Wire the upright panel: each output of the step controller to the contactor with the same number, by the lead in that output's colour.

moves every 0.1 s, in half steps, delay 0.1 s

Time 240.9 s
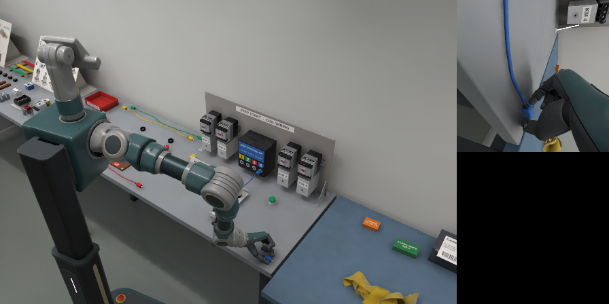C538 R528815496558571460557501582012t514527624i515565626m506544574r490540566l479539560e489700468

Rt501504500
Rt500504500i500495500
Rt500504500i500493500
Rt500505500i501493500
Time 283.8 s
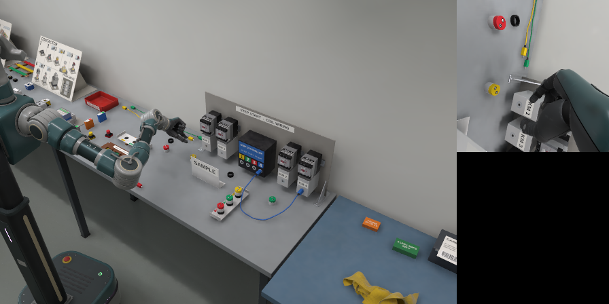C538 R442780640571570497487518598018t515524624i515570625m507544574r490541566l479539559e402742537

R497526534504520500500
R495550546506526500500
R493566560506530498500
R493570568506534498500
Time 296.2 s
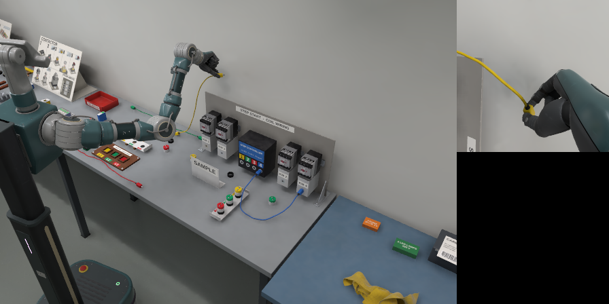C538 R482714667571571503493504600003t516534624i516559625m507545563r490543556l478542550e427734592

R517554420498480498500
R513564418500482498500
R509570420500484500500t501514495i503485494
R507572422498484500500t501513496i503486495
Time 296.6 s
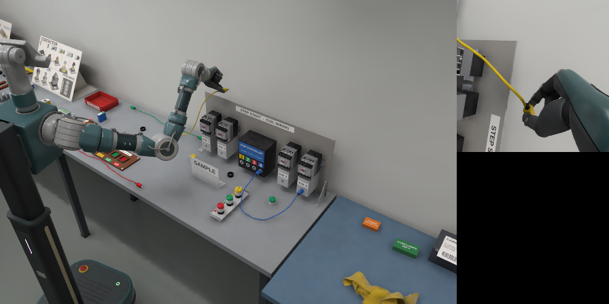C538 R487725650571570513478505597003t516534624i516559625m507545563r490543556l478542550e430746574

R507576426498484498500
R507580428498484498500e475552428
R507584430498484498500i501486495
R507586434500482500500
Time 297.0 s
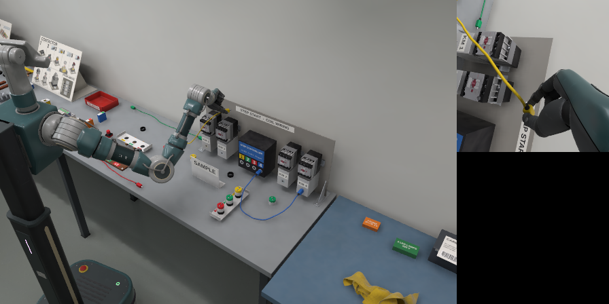C538 R489742634569569521466506594003t516534624i517559625m507545563r490543556l478542550e427757556

R507586436500482500500
R509588438498480498500
R509590442498476498500
R511590446500474498500
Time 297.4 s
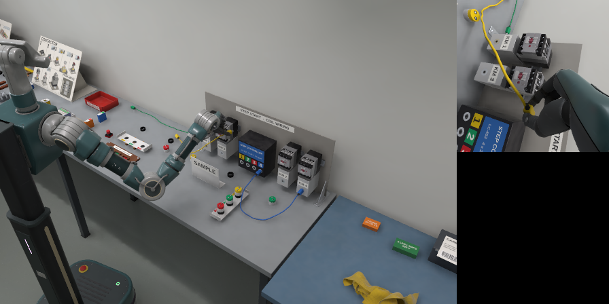C538 R492762620566569530453506588003t516534624i516559625m507545563r490543556l478542550e419766543

R513592450500470498500e486512482
R515588458498468498500e498502494
R514572472498470498500
R512552482498474498500
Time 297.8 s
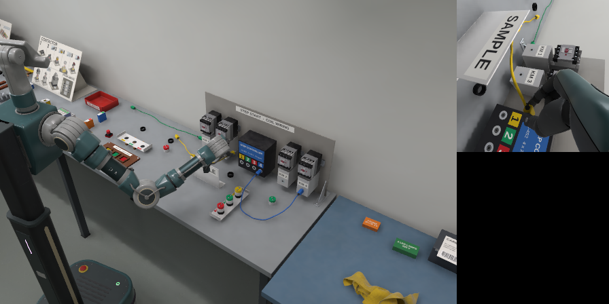C538 R495782610559568544435507576003t516534624i516559625m507545563r490543556l478542550e416769538

R508534488498480498500
R504520492500488498500
R500508496500494500500
hold
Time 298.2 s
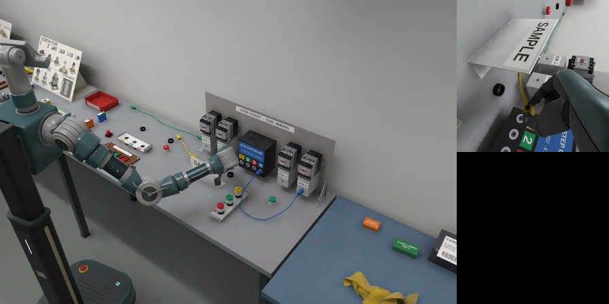C538 R497791608552568552425508565003t516534624i516559625m507545563r490543556l478542550e418767539

hold
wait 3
R496496500
hold
hold
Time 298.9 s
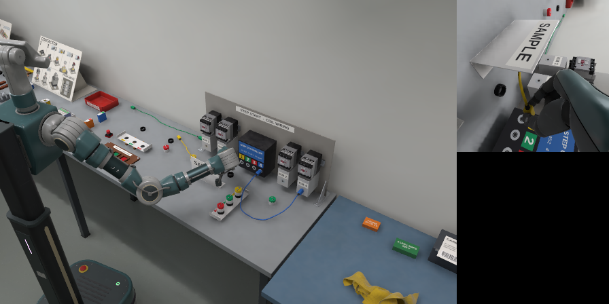C538 R497791608552568552424508565003t516534624i516559625m507545563r490543556l478542550e419766539

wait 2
R498502500
R500506502498498500500
R502506504
R502504504498498500500
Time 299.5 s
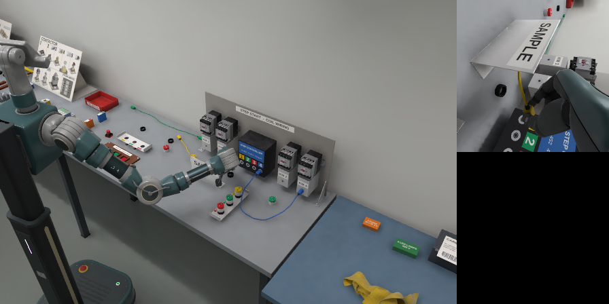C538 R497792608551569552424509564003t516534624i516559625m507545563r490543556l478542550e419766540

R502506504498498500500
R502506504498498500500
R502506504
R500504504500498500500
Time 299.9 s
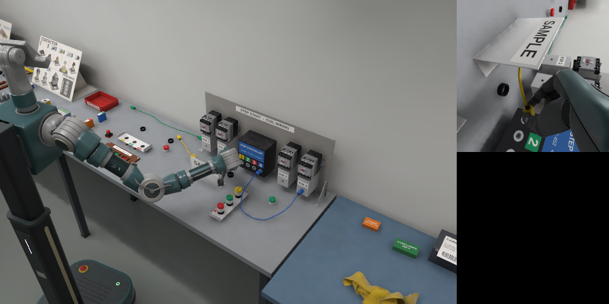C538 R499794609550569551423509563003t516534624i516559625m507545563r490543556l478542550e421765541

R500506504498496500500
R502506504
R502506504
R500506502498498502500
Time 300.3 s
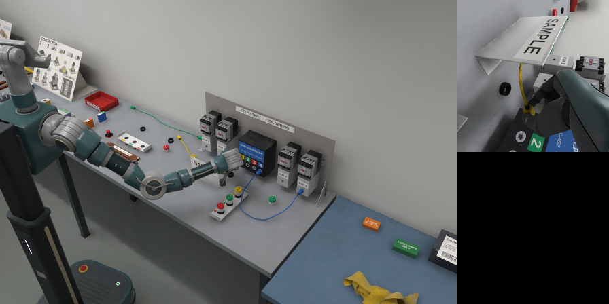C538 R500796610549570552422510561003t516534624i516559625m507545563r490543556l478542550e422763543

R500504502
R502504504498498500500
R502504504
R502502506
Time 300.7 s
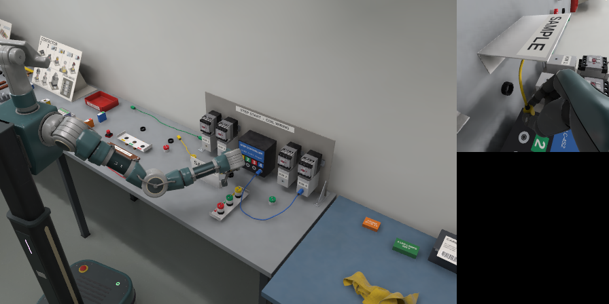C538 R501797611548571551421510560003t516534624i516559625m507545563r490543556l478542550e423762545

R502500506
R502498506
R502498504
R500498504
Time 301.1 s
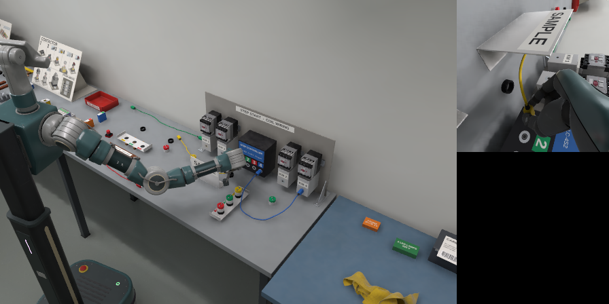C538 R502798613548571551421510560003t516534624i516559625m507545563r490543556l478542550e424761547

R500498504
R500498504
R500498504
R500496504
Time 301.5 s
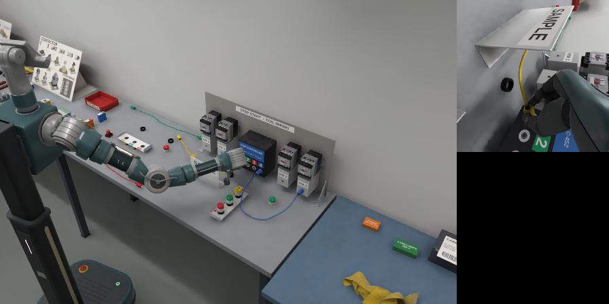C538 R503798614548571551421510560003t515534624i516559625m507545563r490543556l478542550e425760549

R500496504
R502498504t501515495i502485495
R502498506t501518494i503482493
R496498498t502522491i504477490
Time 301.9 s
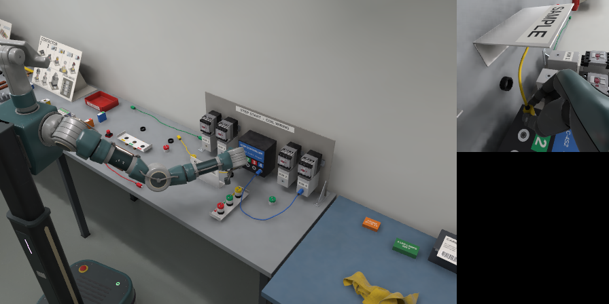C538 R503798614548571551421510560003t515534624i516559625m507545563r490543556l478542550e426759550

Rt502522491
hold
Ri501476489
hold
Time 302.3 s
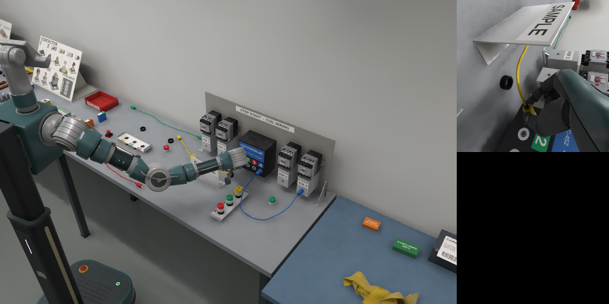C538 R504798614548571551421511560001t515536623i520559626m507545563r490543556l478542550e426759550

hold
R496496500t504516494i503482493m500500499
Rt504512496i503486495
R498496500i502486495
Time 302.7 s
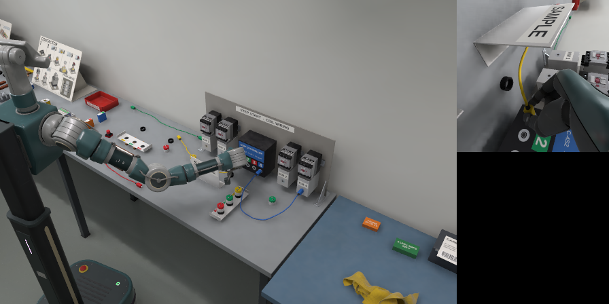C538 R503798614548571551421510560002t515535624i516559625m507545563r490543556l478542550e425759550

R500496502
R500496502
R502494502t502515495i503484494m500500501
R504496504t502519493i504480492
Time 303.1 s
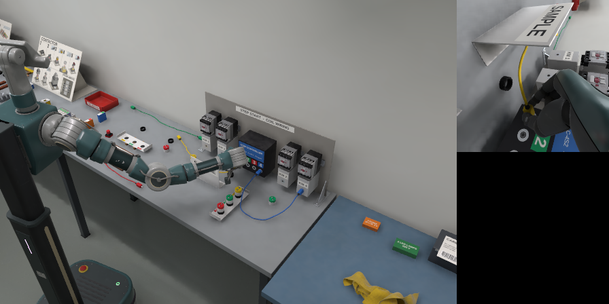C538 R503798615548571551421510560002t516535624i516559625m507545562r490543556l478542550e426759550

R506494504t502522491i504477490
R506492502t502525490i503474488
R506494500t502527488i502471485
R504498502t503528487i503469484
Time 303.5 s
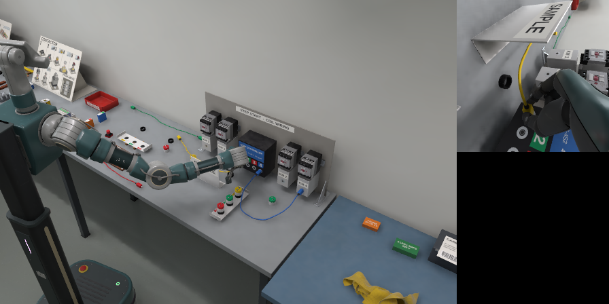C538 R504797615548572551421510560001t516535623i519559626m507545563r490543556l478542550e427757551

R504498506t504528487
R502498508502500498500
R500496510i506470485
R500494510
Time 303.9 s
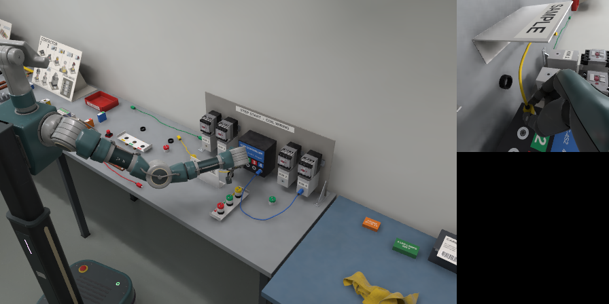C538 R504798615547572551420510559001t516536623i516559625m507545563r490543556l478542550e427757552

R502492508
R504494506
R508496502
R510498502
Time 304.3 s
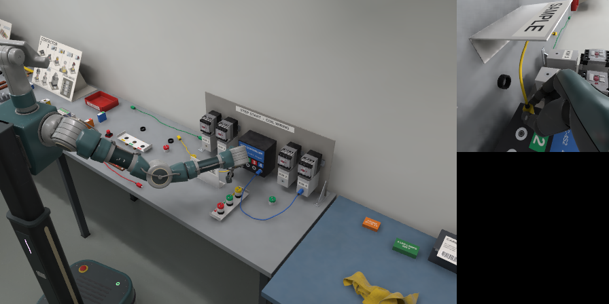C538 R504798616547572551420510559001t518536623i516559625m507545563r490543556l478542550e427757552

R510498502
R508494504
R506492506
R504492508
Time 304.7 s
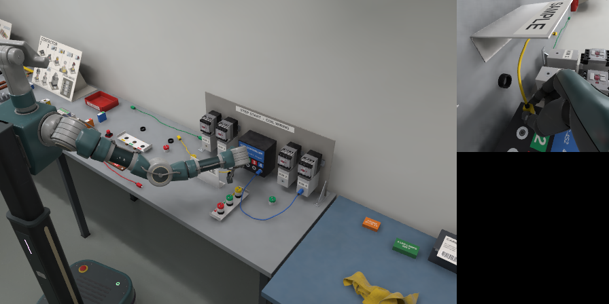C538 R505798616547572552420510559001t518536623i516559625m507545563r490543556l478542550e428756553

R502494512t501527487
R502496512
R504498510
R506496508
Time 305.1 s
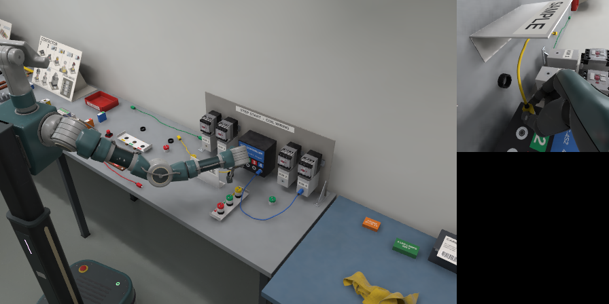C538 R505798616547572551420510559001t518536623i516559625m507545563r490543556l478542550e427756553

R508494508
R510494508
Rt500528488
Rt501528487
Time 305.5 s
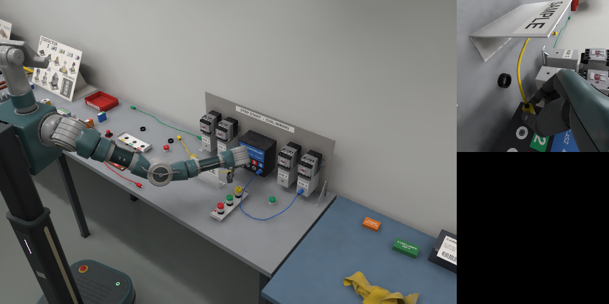C538 R505798616547572551420510559001t518536623i516559625m507545563r490543556l478542550e428755554

hold
R506494508
R500494502
R498494496t500519493i504479492
R498494498t500505499i501495499
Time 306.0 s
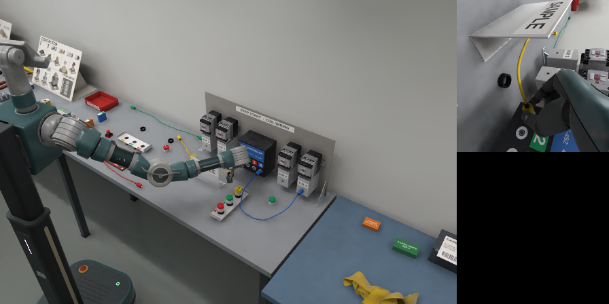C538 R505798616547572551420510559001t518536623i516559625m507545563r490543556l478542550e428756553

Rt500499500i499500500
Ri498501499
Rt500498499i499501499
Rt500498499i500501499
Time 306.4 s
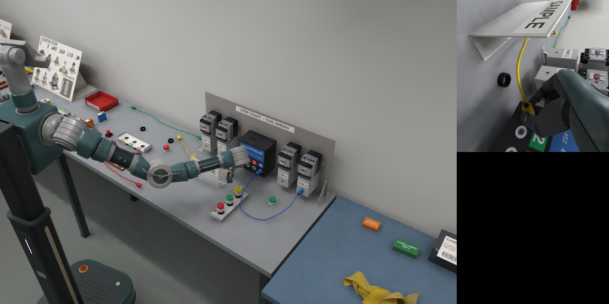C538 R505797616548571552420510559004t519534624i515562626m507545563r490543556l478542550e427757552

Rt500497500i500502500
hold
R492496494498502502500
R484488488496506504500
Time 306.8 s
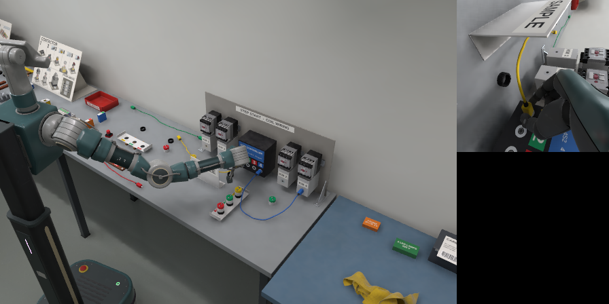C538 R505797616548571551420510560008t519531623i515564625m507545563r490543556l478542550e427757552

R474480486494510504500t498499501m500501503r500499502l500500503
R466480497492516508500t498498501m500498507r500498506l501499503
R460476511488520512500t497494501i499504500m499499504r500498504l501498506
R452462515488522514500t498493500i499506500m499499506r500498506l501499503
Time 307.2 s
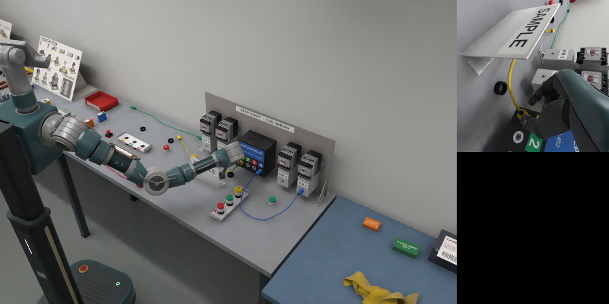C538 R500794614548576543426509567010t517530624i515565626m507544568r490542560l478541553e424761547

R444450513488524514500i500505500m499500505r500499505l501498503
R440440505488524516500m500500505l501499503
R440440499488524518500r500500502
R448450497490522516500r500500501
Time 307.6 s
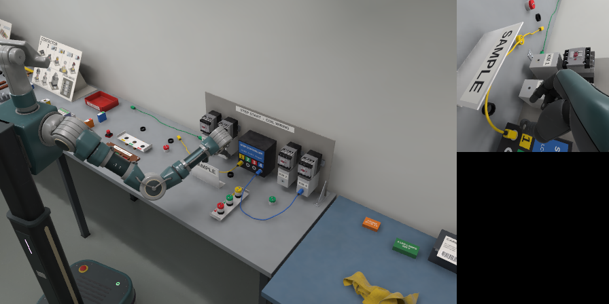C538 R488783616546585527438509578019t515523624i515571626m506544573r490540565l479539558e421764542

R458468497492518512500l500500501
R476488500496512510500
R488502502498506506500
hold
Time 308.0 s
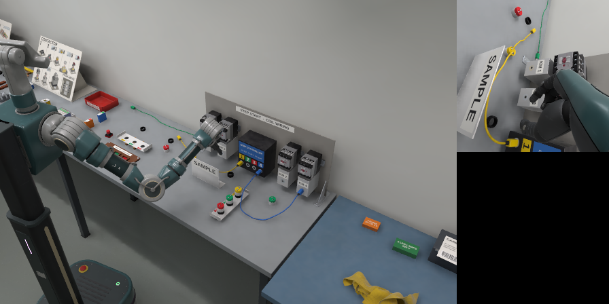C538 R481778615541590518447507584019t515523624i515571626m506544574r490540566l479539559e421765541

R496500500
R496498500500500500500
hold
B500502500
B503511499
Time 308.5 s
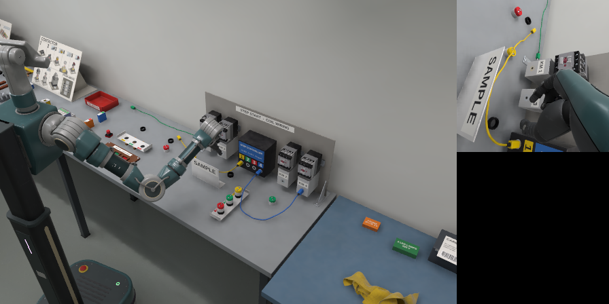C538 R480779616540590517447508585019t515523624i515571626m506544574r490540566l479539559e420765541

B506527497
B509542495
B511551495
R494496500 B512552495
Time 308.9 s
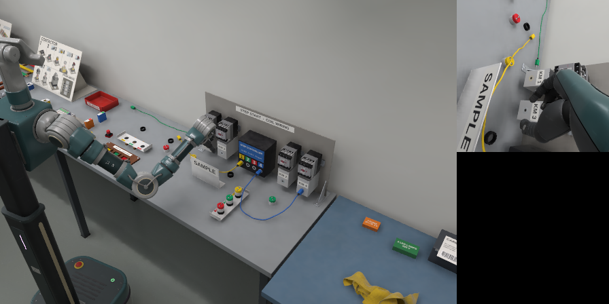C538 R470779622540590517448507585019t515523624i515571626m506544574r490540566l479539559e412765546

B511547496
B508535497
B504520498
hold
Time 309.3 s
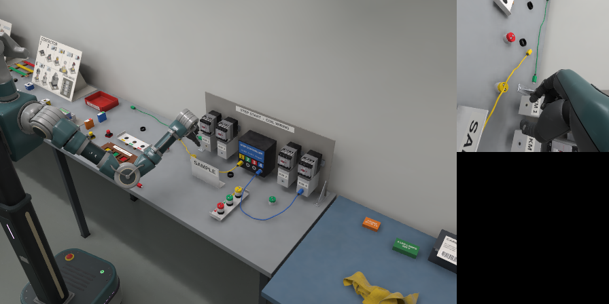C538 R455778633541590516449508586019t515523624i515571626m506544574r490540566l479539559e396765558

hold
hold
hold
hold
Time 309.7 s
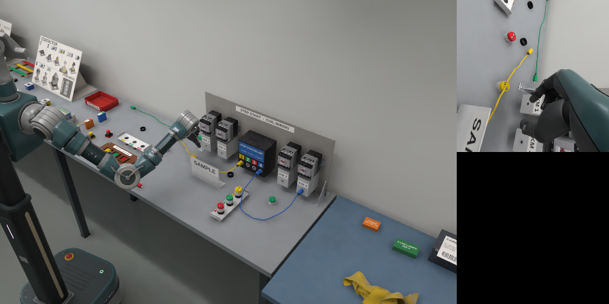C538 R457779631540590516449507586019t515523624i515571626m506544574r490540566l479539559e395765558

hold
hold
hold
hold
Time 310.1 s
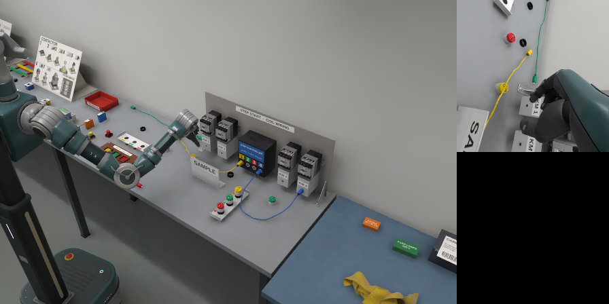C538 R456779632541590516449508586019t515523624i515571626m506544574r490540566l479539559e394765559

hold
R492492506498506504500
R486488516496510508500
R479500530494516512500
R471520540494520514500
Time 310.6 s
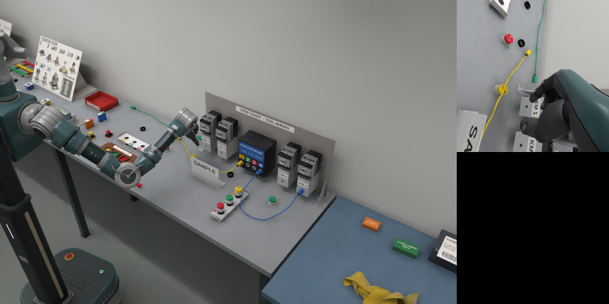C538 R455778633538591513452507588019t515523624i515571626m506544574r490540566l479539559e395764560

R463534551494524518500
R461542557494526520500
R461546559494526522500
R461546559496526522500
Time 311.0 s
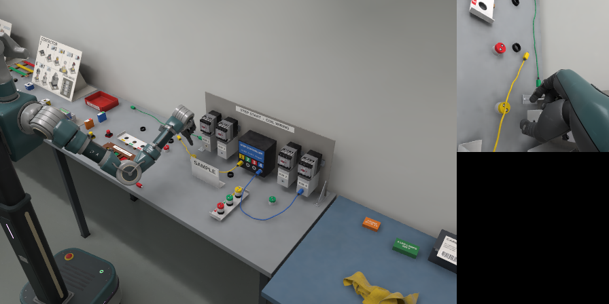C538 R447785644527596503467506594019t515523624i515571626m506544574r490540566l479539559e393767567

R463544559496528522500
R465540559498528522500
R467536559500526522500
R471532556500526522500e479512552
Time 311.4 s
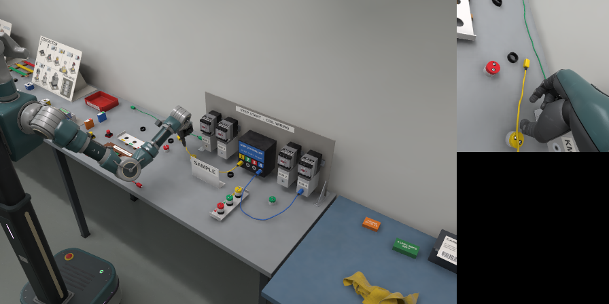C538 R439795657510599496486505599019t515523624i515571626m506544574r490540566l479539559e389771578

R475526554500526522500e479508552
R475520552502526522500
R477514550504526522500
R481510548504528522500
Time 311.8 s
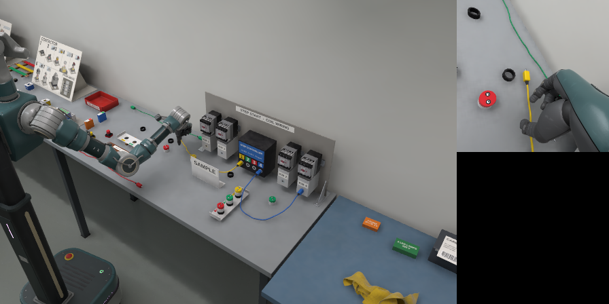C538 R433801669491600497505504600019t515523624i515571626m506544574r490540566l479539559e385773588

R485508546506528522500
R487506544508526520500
R489504540508526520500
R491504536508526520500
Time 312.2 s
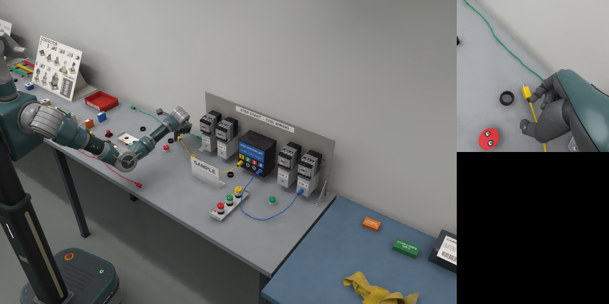C538 R429803680475597504525502597019t515523624i515571626m506544574r490540566l479539559e382773596

R493506530510526520500
R494506524510526520500
R498510514510524518500
R500512506510520514500
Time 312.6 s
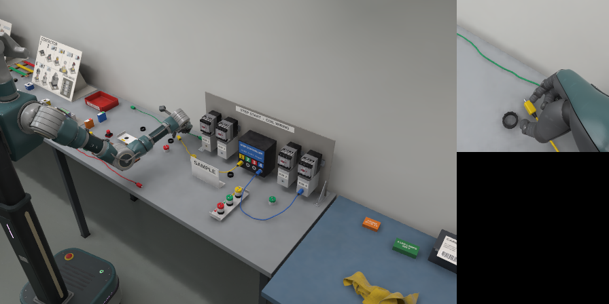C538 R427804687462591517543501590019t515523624i515571626m506544574r490540566l479539559e378774601

R500514500508514510500
R500512496506510506500
hold
R498500498500502500500
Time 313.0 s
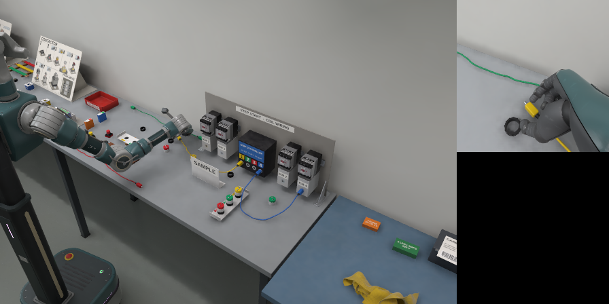C538 R428807688457586527553500585019t515523624i515571626m506544574r490540566l479539559e376776600

hold
hold
R500500500500504500500
R502502502500514500500
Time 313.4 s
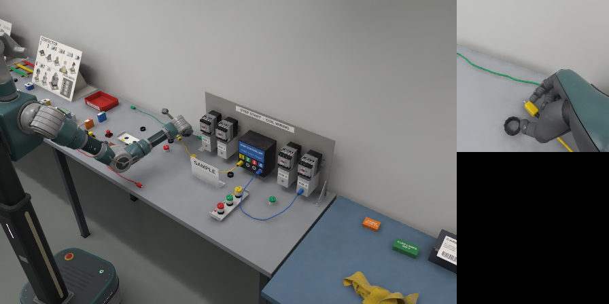C538 R428807688457586528554500584019t515523624i515571626m506544574r490540566l479539559e375776600

R502506502500520500500
R502506504500520498500
R502506504500520498500
R504504504500520500500
